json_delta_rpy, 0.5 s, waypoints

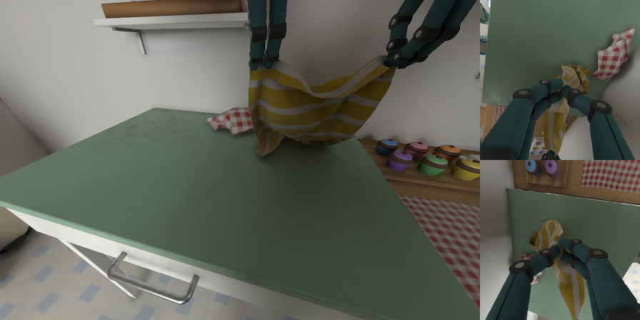R 506 -257 1046, 23 -4 -97, -97 5 -24, 0, tips 0 -7 145, 12 5 147, -12 6 146. L 485 -32 1045, 23 -8 -97, 97 13 22, 0, tips 0 9 145, 12 -3 146, -12 -3 146. Base. Head 0 36. Camera 196 0 1061, 81 0 -58, 0 -100 0

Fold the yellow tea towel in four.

{"right": {"position": {"x": -13.6, "y": 14.2, "z": 59.0}, "rotation": {"roll": 4.6, "pitch": -6.6, "yaw": 1.7}, "thumb": {"thumb_x": 0.0, "thumb_y": 21.5, "thumb_z": -11.9}, "index": {"index_x": 0.0, "index_y": -17.2, "index_z": -8.6}, "middle": {"middle_x": 0.0, "middle_y": -15.5, "middle_z": -7.8}}, "left": {"position": {"x": 9.1, "y": 21.0, "z": 58.3}, "rotation": {"roll": -4.4, "pitch": -5.1, "yaw": -11.1}, "thumb": {"thumb_x": 0.0, "thumb_y": -21.4, "thumb_z": -11.7}, "index": {"index_x": 0.0, "index_y": 14.4, "index_z": -7.9}, "middle": {"middle_x": 0.0, "middle_y": 17.6, "middle_z": -9.4}}, "base": {"forward": -0.1, "left": 0.0, "turn_left": 0.0}}
